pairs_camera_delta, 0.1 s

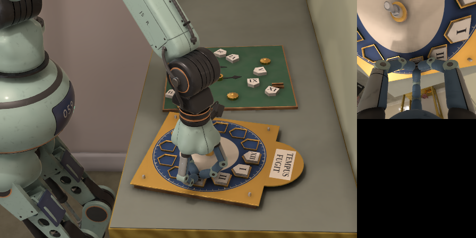R 39 120 1137, 5 81 58, 46 50 -73, 8, tips 0 -12 133, 10 6 132, -10 6 132. Base. Camera 781, -5 -82 -57

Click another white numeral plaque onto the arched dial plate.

position x=+0 y=+8 z=+6 grip=+1 thumb thumb_x=+0 thumb_y=+0 thumb_z=+0 index index_x=+1 index_y=+0 index_z=+0 middle middle_x=+0 middle_y=+0 middle_z=+0 | base forward=+0 left=+0 turn_left=+0.0
